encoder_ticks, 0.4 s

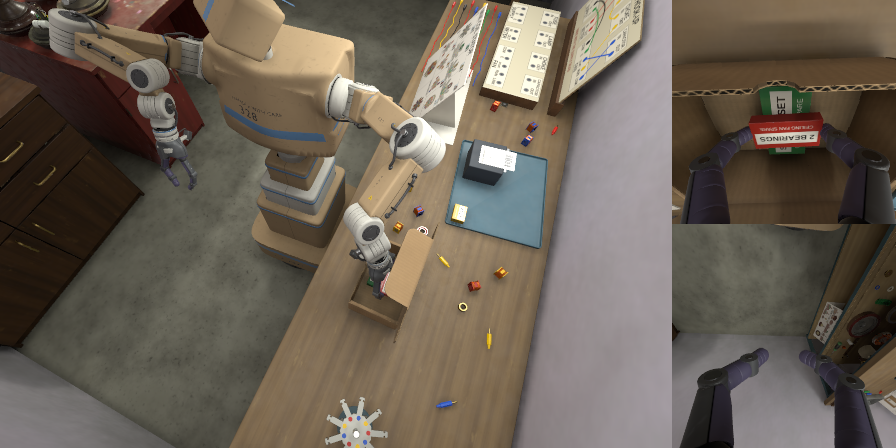R joints 136 28 -106 133 -67 6 105, 379 -158 956, 40 12 -91, -5 99 11, 35, tips 0 -26 146, 0 25 147. L joints -48 137 27 94 -64 13 127, 408 504 840, 1 26 -97, -100 5 0, 75, tips 0 49 146, 0 -42 147. Torso joints 393. Base. Camera 705 492 1785, -40 -18 -90, -37 93 -3
3598,2363,841,3561,1291,2111,3241,35,0,-26,146,0,25,147,1503,3609,2357,3114,1319,2200,3494,75,0,49,146,0,-42,147,393,0,0,2048

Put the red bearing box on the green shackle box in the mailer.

3597,2363,841,3561,1291,2111,3241,35,0,-25,146,0,26,147,1512,3610,2356,3115,1313,2207,3492,77,0,51,146,0,-45,147,393,0,0,2048
